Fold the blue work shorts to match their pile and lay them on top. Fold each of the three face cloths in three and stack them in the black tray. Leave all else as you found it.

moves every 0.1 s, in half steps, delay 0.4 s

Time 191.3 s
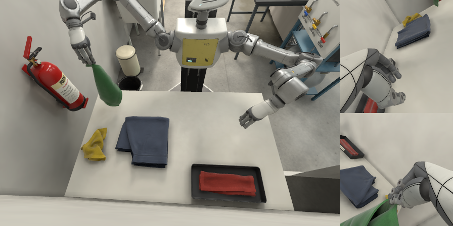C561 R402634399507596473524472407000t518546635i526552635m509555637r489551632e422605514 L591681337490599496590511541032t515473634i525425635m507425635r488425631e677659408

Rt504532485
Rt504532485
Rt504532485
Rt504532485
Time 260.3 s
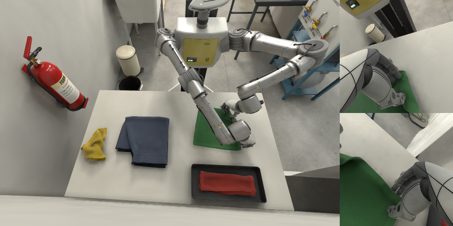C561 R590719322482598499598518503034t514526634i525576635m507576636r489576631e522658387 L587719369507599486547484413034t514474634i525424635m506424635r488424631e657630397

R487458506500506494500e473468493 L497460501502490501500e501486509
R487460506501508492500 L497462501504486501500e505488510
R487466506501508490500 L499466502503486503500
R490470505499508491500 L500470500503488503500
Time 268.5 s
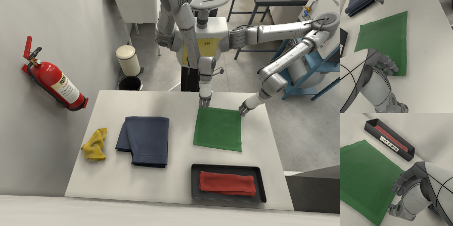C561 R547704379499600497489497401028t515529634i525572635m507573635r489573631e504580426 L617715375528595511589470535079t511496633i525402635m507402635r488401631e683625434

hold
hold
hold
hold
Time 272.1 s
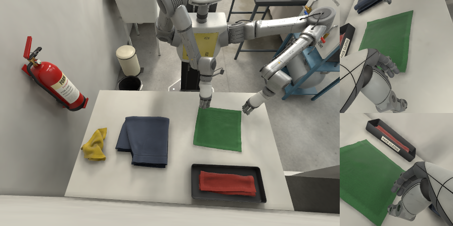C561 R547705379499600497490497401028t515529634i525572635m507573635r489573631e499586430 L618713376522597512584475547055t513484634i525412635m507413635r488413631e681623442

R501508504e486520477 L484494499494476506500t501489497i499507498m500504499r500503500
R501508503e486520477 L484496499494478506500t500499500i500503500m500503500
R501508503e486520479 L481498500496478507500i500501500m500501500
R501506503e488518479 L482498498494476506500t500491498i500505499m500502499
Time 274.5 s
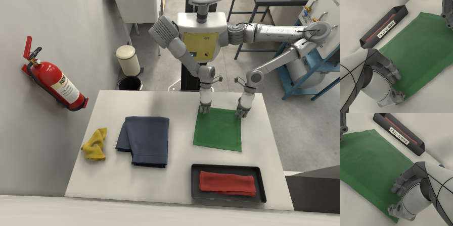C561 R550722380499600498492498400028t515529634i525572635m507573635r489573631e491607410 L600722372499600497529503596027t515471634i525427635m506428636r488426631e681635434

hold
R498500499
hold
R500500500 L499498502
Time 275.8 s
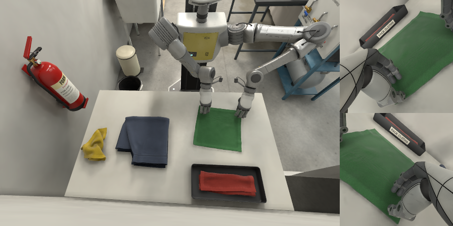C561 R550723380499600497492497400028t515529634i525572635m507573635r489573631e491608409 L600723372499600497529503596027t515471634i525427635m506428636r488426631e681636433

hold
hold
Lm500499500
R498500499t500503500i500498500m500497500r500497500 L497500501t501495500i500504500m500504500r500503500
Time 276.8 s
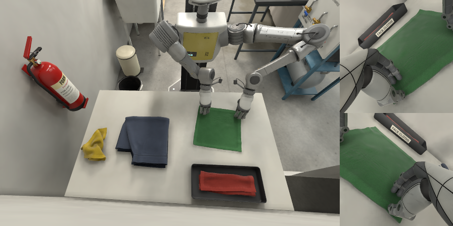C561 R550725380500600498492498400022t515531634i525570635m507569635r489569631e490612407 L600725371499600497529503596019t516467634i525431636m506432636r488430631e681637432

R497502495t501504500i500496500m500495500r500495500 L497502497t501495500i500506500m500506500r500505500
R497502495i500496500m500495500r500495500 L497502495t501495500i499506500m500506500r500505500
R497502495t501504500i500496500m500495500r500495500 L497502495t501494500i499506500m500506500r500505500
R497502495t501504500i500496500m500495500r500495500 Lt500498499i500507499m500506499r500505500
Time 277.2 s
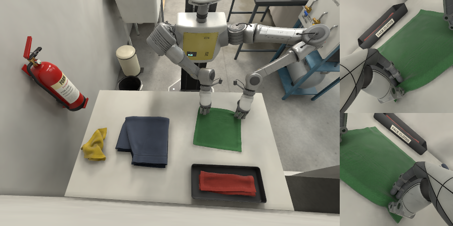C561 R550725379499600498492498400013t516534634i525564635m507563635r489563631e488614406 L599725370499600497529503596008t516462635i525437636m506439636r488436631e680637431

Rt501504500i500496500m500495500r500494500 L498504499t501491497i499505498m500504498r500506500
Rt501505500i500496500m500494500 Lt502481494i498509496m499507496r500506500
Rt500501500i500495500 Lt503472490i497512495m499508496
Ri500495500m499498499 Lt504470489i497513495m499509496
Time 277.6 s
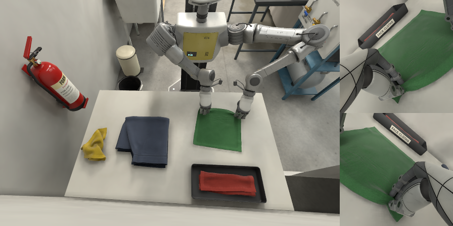C561 R550725378499600498492498400005t516538634i525560635m507558635r489557632e488614406 L599725369499600497529503596002t517461636i525443636m507444637r488442631e680637430

Rt501508498i499497499m499496498 Lt504470489
Rt502517495i498494497m499494497 Lt504471489
Rt503525491i497489495m499491496 Lt504471488
Rt503527490i497487494m499490495 Lt504471489
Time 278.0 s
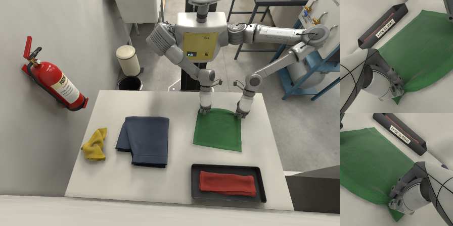C561 R550725377499600497492497400001t516537635i525555636m507554637r489551632e488614406 L599725368499600497529503596000t516461636i525447635m506445636r488449632e679637430

R498498499t503526490 L500498500t504471489
R497486495500498500500t503526490 L499488497t504471489
R497472489t503526490 L497474495500498500500t504471489m500510495
R494458486498498499500t503526490 L494458492t504471489
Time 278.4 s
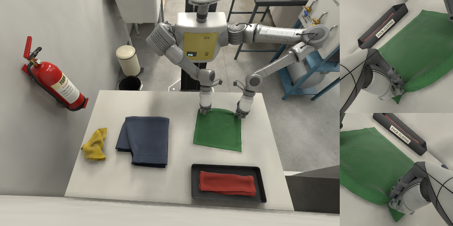C561 R550725377499600498492497400000t517539635i525555636m506553636r489551632e488614406 L599725368499600497529503596000t517460635i526446636m506445637r488449631e679637430

R493448483t503525490e483466522 L493446489500498500500t504471489
R493442481t503525490e484462524 L492440487t504471489e486462504
R492440479500498500500t503525490e483462526 L492440485500498500500t504471489
R490440478500496500500t503525490e479466525 L490440484498496499500t504471489
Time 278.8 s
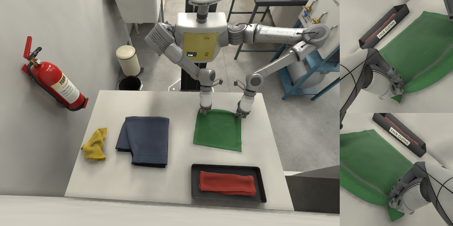C561 R550720375499600498493498400000t517540635i525556636m505553636r489551632e485611408 L599721367499600497528503596000t517460636i526446636m507444637r488449631e679635431

R488442477t503525490e479468527 L488442484501496498500t504471489m498511495
R488442477500496500500t503525490e479470525 L487440481t504471489i495515494
R486440477t503525490e479472525 L487440481501498498500t504471488m499512494
R486440477500496500500t503525490e479474525 L487440483498496499500t504471488
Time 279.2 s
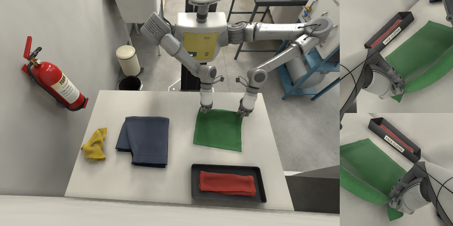C561 R548709370499600497494497400000t517540635i525556636m505553636r489551632e482603413 L597709364499600497526503596000t517459636i526446636m507444637r488449631e677627432

R486442479t503525490e481476526 L486440485t504471488
R485442482500496500500t503525490e481476526 L487440489500496500500t504471489
R485440487t503525490e481476526 L485440493t504471489
R485440493500498500500t503525490e483476526 L485440495501496498500t504471489
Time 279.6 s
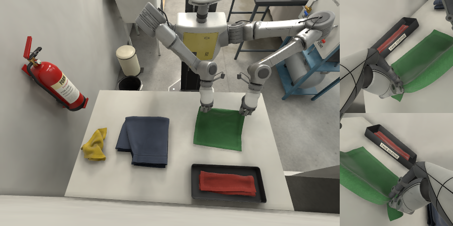C561 R546697365500600498497498400000t517540635i525556636m505553636r489551632e477596419 L595697360499600498524502597000t517459636i521445636m506445637r488449631e674621433

R486440498500498500500t503525490e483478528 L485440500t504471488
R487440502t503525490e483478528 L486440504501498498500t504471488
R486438504500498500500t503525490e485478529 L487438506500498500500t504471488
R487438506500498500500t503525490e485480529 L487438508500498500500t504471488
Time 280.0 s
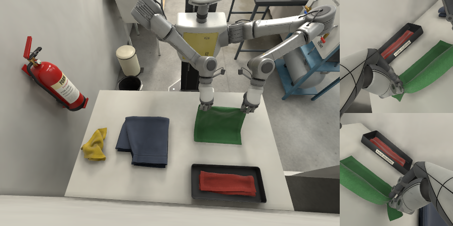C561 R543685362500600498499498400000t517540635i525556636m505553636r489551632e473591425 L592685357499600498522502598000t517459636i521445636m506445637r488449631e671615433

R486438506502498501500t503525490e483482528 L488438511501498498500t504471488
R485440508502498501500t503525490e483484526 L486438512503498499500t504471488
R486440510502498501500t503525490e483484526 L485438514t504471488
R488444513500498500500t503525490e486488525 L486444517500498500500t504471488
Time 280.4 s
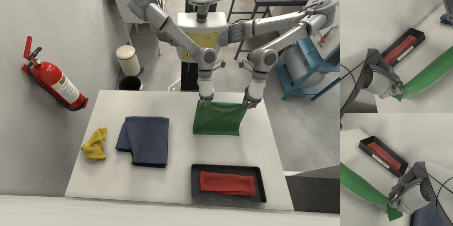C561 R541673362500600498500498400000t517540635i525556636m505553636r489551632e469586431 L590673358500600498520502598000t517459636i521445636m506445637r488449631e668609436

R489452513500498500500t503525490e487490521 L490450518500498500500t504471488
R492462512t503525490e489492515 L493462517t504471488
R493474508502498501500t503525490e494496506 L494474511t504471488
Rt503525490 L496488505t504471488
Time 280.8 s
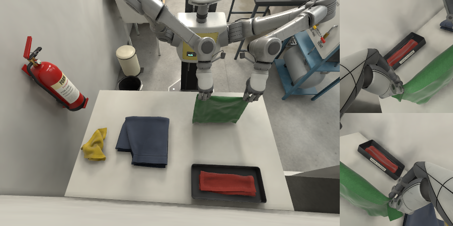C561 R538661364500600499502499400000t517540635i525556636m505553636r489551632e466583437 L588661361500600499519501598000t517459636i521445636m506445637r488449631e666604439

R497496501t503525490 Lt504471488
Rt503525490 Lt504471488
Rt503525490 Lt504471488
R498500506t503525490 L498500506t504471488
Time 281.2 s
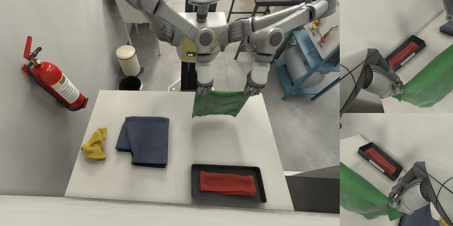C561 R537656365500600500503500400000t517540635i525556636m505553636r489551632e464581440 L587656363500600500519500598000t517459636i521445636m506445637r488449631e665602440

R500510515t503525490 L498510514t504471488
R500522521t503525490 L498520520t504471489
R500534521t503525490 L500532521t504471489
R499540510t503525490 L499540510t504471488
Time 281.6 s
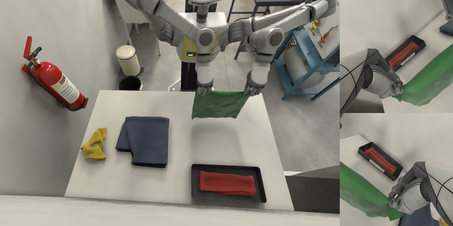C561 R537656365500600500503500400000t517540635i525556636m505553636r489551632e464581440 L587656363500600500519500598000t517459636i521445636m506445637r488449631e665602440

R497546489t503525490 L498546487t504471488
R496546467t503525490e511522466 L496546467t504471488
R494536452t503525490e513524464 L496536455t504471488
R494526448t503525490e512524464 L495524450t504471488
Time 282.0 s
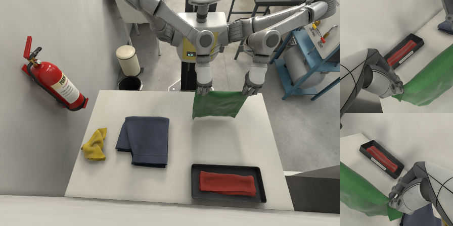C561 R538661368500600500503500400000t517540635i525556636m505553636r489551632e464581440 L587661366500600499519501598000t517459636i521445636m506445637r488449631e667604441

R494516446t503525490e510524463 L494516446t504471488
R493514443t503525490e512526464 L496514442t504471488
R494514441t503525490 L496514442t504471488
R495518444t503525490 L496518442500498500500t504471488e470506463
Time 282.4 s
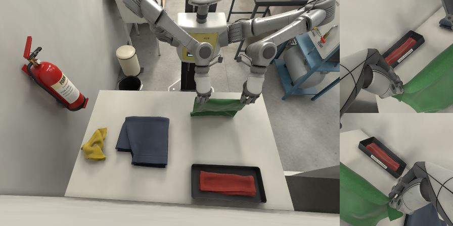C561 R537670359500600501503501400000t517540635i525556636m505553636r489551632e466586432 L586670357500600500519500598000t517459636i521445636m506445637r488449631e665607434

R496522446t503525490 L494520446t504471488
R494524448t503525490 L494524448t504471488
R494526448t503525490 L496526448t504471488
R495530450t503525490e517534466 L495530450t504471488
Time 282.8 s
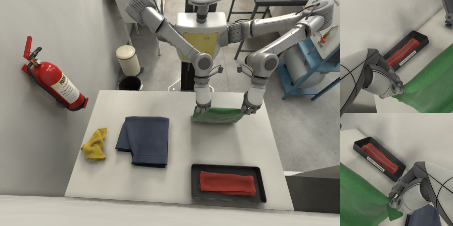C561 R536674347500600501503501400000t517540635i525556636m505553636r489551632e469592425 L586674345500600501518499598000t517459636i521445636m506445637r488449631e659608426

R495534450t503525490e519534466 L495532450t504471488
R496534453t503525490 L496534453t504471489
R496536455t503525490 L496536455t504471489
R496536455t503525490 L495536456t504471488
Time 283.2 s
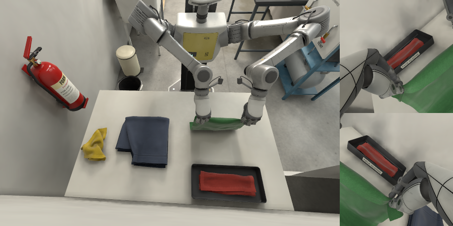C561 R536680336500600501503501400000t517540635i525556636m505553636r489551632e471598418 L585680333500600501518499598000t517459636i521445636m506445637r488449631e654611419

R493538456t503525490 L495536456t504471488e471524466
R494538458t503525490 L495538456t504471488
R494540458t503525490 L494540458t504471488
R496542459t503525490 L498542461t504471488
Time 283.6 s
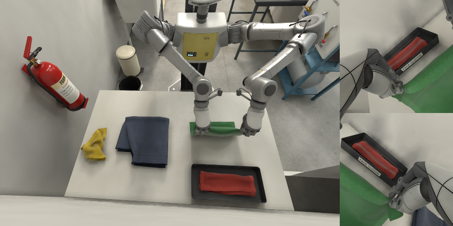C561 R535687326500600501503501400000t517540635i525556636m505553636r489551632e475605412 L585687323500600501518499598000t517459636i521445636m506445637r488449631e650616412

R496544461t503525490e522548471 L496544461t504471488
R497544463t503525490e521548473 L498544461t504471488
R496542467t503525490e519548474 L496542465498500499500t504471488
R496540472t503525490e516548476 L496538472t504471488
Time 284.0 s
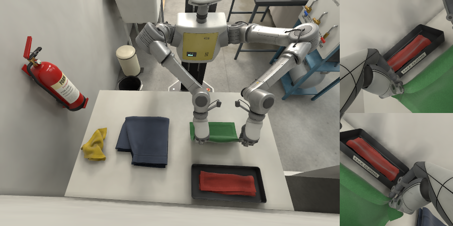C561 R534696317500600501503501400000t517540635i525556636m505553636r489551632e477614406 L584696314500600501518499598000t517459636i521445636m506445637r488449631e645621406

R497532478t503525490e514540481 L497530478t504471488
R498522487t503525490 L498522487t504471488
R497508495t503525490 Lt504471488
Rt503525490 L499500502t504471489
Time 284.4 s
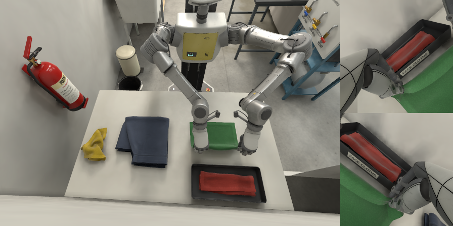C561 R534705309500600501503501400000t517540635i525556636m505553636r489551632e481622401 L583705307500600501518499598000t517459636i521445636m506445637r488449631e640628400

Rt503525490 Lt504471489
Rt503525490 Lt504471488
Rt503525490 Lt504471488
Rt503525490 Lt504471488
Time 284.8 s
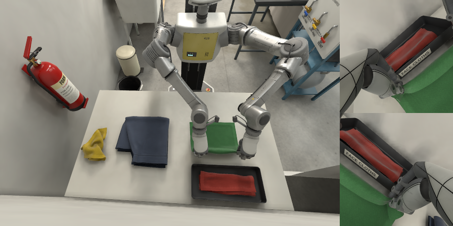C561 R534708307500600500503500400000t517540635i525556636m505553636r489551632e482625400 L583708304500600500518500598000t517459636i521445636m506445637r488449631e639630399

R497498503503500499500t503525490 L497498503503500499500t504471488
R496500507506500500500t503525490 L494500504506500500500t504471488
R493502510511500499500t503525490 L491500508513500500500t504471488
R492504512517500499500t503525490 L492504512517500499500t504471488
R491506514521500498500t503525490 L491504514520500498500t504471488
R495506517521500498500t503525490 L492508518522500497500t504471489
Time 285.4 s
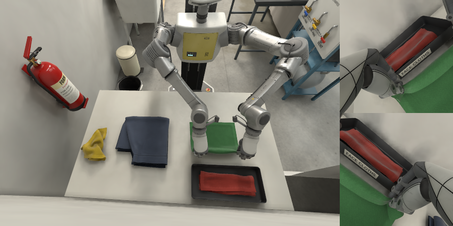C561 R534708307500600501503501400000t517540635i525556636m505553636r489551632e482626400 L583708305500600501518499598000t517459636i521445636m506445637r488449631e638630398

R496510520523500499500t503525490 L496510520524500497500t504471489
R498510520523500499500t503525490 L498510520524500497500t504471489
R500516521526500498500t503525490 L500512521526500498500t504471488
R501516523526500498500t503525490 L499516523526500498500t504471488e469522486
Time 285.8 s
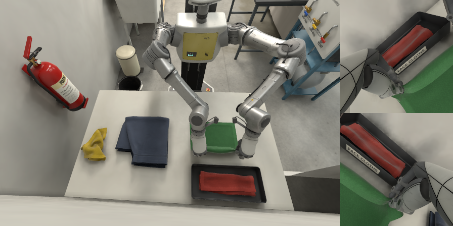C561 R532710310501599514503514401000t517540635i525556636m505553636r489551632e481629399 L582710307501599513518487597000t517459636i521445636m506445637r488449631e634631396

R498520525523500499500t503525490 L499520523523500499500t504471488
R500520525519500500500t503525490 L498520525520500498500t504471488
R499522523517500499500t503525490 L501520523515500499500t504471488
R500522521513500500500t503525490 L502522521513500498500t504471488
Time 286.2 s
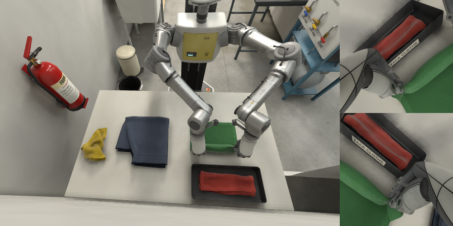C561 R532713314502595531503531405000t517540635i525556636m505553636r489551632e483635397 L582712311502595531518469594000t517459636i520445636m506445637r488449631e630634394

R500520519509500499500t503525490 L501522517511500499500t504471488
R499518516506500500500t503525490e512516495 L500518515t504471488
R499510510t503525490 L499508510503500499500t504471488
Rt503525490 Lt504471488
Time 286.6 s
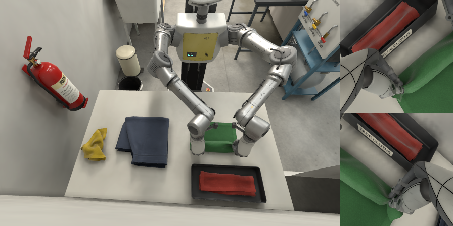C561 R533717319503590543503543410000t517540635i525555636m505553636r489551632e485640395 L582717316503590543518457589000t517459636i520445636m506446637r488449631e628637393

R499498504t503525490 Lt504471488
Rt503525490 Lt504471488
Rt503525490 Lt504471488
Rt503525490 Lt504471488
